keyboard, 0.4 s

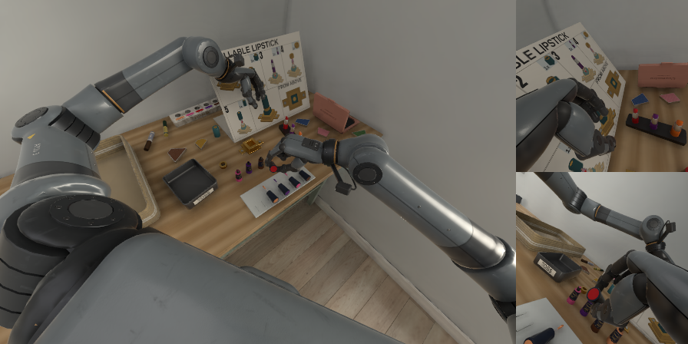R 46 380 301, -52 84 14, -75 -53 40, 7, tips 16 30 123, 25 62 125, 6 45 65, -13 42 58. L -2 336 551, 42 90 -12, -36 5 -93, 33, tips 17 -22 123, 26 -72 124, 6 -71 124, -13 -40 67. Base. Head 22 54. Camera 491, 0 81 59, 100 0 0

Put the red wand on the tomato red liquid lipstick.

R> d13 r9 w37 k15 e17 j8 x7 thumb 1 6 -2 index 0 -6 -2 middle 0 0 -1 ring 0 0 -1
